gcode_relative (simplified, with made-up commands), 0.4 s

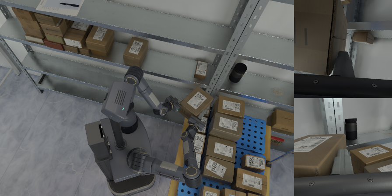R 571 1 1128, 78 62 3, 62 -78 1, 0. L 466 136 1133, 88 32 -34, -36 93 -6, 0. Base. Camera -37 -543 2583, 16 46 -87, 96 -29 2

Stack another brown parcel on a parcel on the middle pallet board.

T1 G91 G1 X1.5 Y-0.7 Z-0.8 A0.0 B0.0 C0.0 S0.3
T2 G91 G1 X1.5 Y-0.7 Z-0.6
M100 (base) 0.6 -0.2 -0.1
